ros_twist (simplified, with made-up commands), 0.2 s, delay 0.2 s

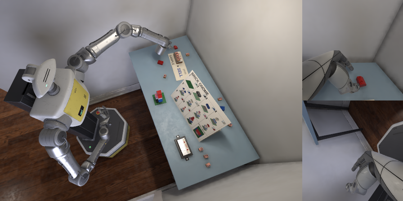R 141 91 719, -55 76 34, 21 52 -83, 26, tips 14 21 134, 16 81 135, 7 47 80, -11 44 71. L 710 706 822, 65 33 -69, 45 -89 0, 28, tips 14 -20 134, 16 -81 135, 7 -47 80, -11 -43 72. Base. Camera 670 -359 1959, -8 40 -91, 100 9 -5

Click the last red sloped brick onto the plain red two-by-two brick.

right_twist: {linear: {x: 0.000, y: 0.000, z: 0.000}, angular: {x: 0.00, y: 0.00, z: 0.00}}
right_gripper: {position: 0.026}
right_thumb: {thumb_x: 0.000, thumb_y: 0.000, thumb_z: 0.000}
right_index: {index_x: 0.000, index_y: 0.000, index_z: 0.000}
right_middle: {middle_x: 0.000, middle_y: 0.000, middle_z: 0.000}
right_ring: {ring_x: 0.000, ring_y: 0.000, ring_z: 0.000}
left_twist: {linear: {x: 0.067, y: 0.036, z: -0.060}, angular: {x: 0.00, y: -0.02, z: 0.02}}
left_gripper: {position: 0.027}
left_thumb: {thumb_x: -0.001, thumb_y: -0.005, thumb_z: 0.000}
left_index: {index_x: 0.000, index_y: 0.005, index_z: 0.000}
left_middle: {middle_x: 0.000, middle_y: 0.000, middle_z: 0.000}
left_ring: {ring_x: 0.000, ring_y: 0.000, ring_z: 0.000}
cmd_vel: {linear: {x: 0.000, y: 0.000}, angular: {z: 0.00}}
